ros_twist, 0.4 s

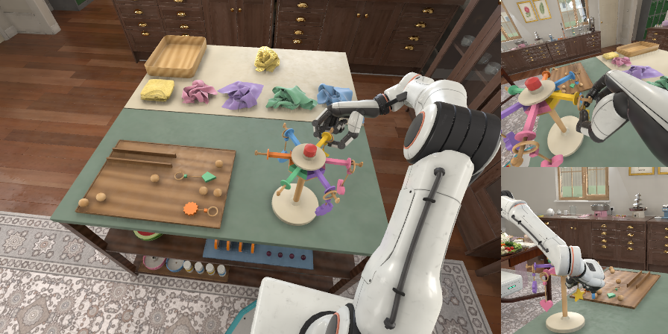R 608 76 998, -63 32 -71, 40 91 6, 0, tips 24 51 154, 26 82 157, 9 64 89, -14 61 79, -31 59 72. Base. Camera 15 175 1588, 60 15 -79, 25 -97 0

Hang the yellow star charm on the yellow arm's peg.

twist: {linear: {x: 0.000, y: 0.000, z: -0.001}, angular: {x: 0.00, y: 0.00, z: 0.00}}
gripper: {position: 0.010}
thumb: {thumb_x: 0.000, thumb_y: -0.017, thumb_z: 0.000}
index: {index_x: -0.003, index_y: 0.017, index_z: -0.002}
middle: {middle_x: 0.000, middle_y: -0.002, middle_z: 0.017}
ring: {ring_x: 0.001, ring_y: -0.006, ring_z: 0.013}
little: {little_x: -0.001, little_y: -0.004, little_z: 0.011}
cmd_vel: {linear: {x: 0.000, y: 0.000}, angular: {z: 0.000}}
